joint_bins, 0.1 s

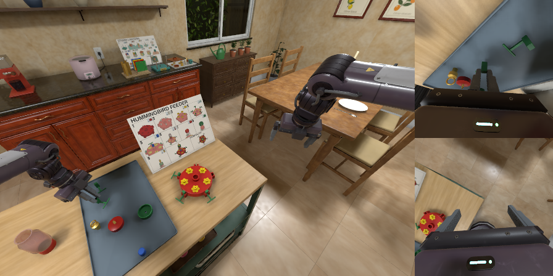R joints 133 53 -131 100 -73 8 155, 550 -340 283, 27 -11 -96, -38 -92 0, 110. L joints 86 54 -118 51 -68 43 -13, 496 441 56, -9 -43 -90, 98 -20 0, 13. Torso joints 780. Base. Camera 141 -5 679, 75 -5 -66, -7 -100 0

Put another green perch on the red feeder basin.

128 128 128 128 128 128 128 255 133 135 136 141 124 120 142 22 128 128 128 128
